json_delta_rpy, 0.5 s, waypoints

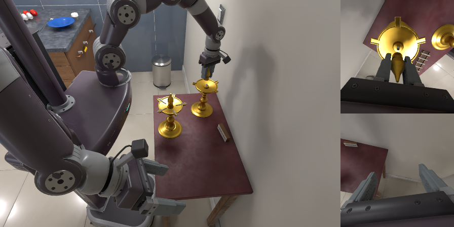R 366 -215 381, 74 24 -63, 51 -81 28, 94. L 436 427 243, 0 1 -100, -74 -67 0, 29. Base. Camera 394 -364 795, -12 66 -74, 98 19 1

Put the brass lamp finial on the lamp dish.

{"right": {"position": {"x": 0.6, "y": -1.0, "z": -0.5}, "rotation": {"roll": 0.1, "pitch": 0.0, "yaw": 0.0}}, "left": {"position": {"x": -1.9, "y": 3.7, "z": -1.1}, "rotation": {"roll": -0.5, "pitch": -0.3, "yaw": -0.4}, "grip": 0.20}, "base": {"forward": -0.1, "left": 0.1, "turn_left": 0.0}}
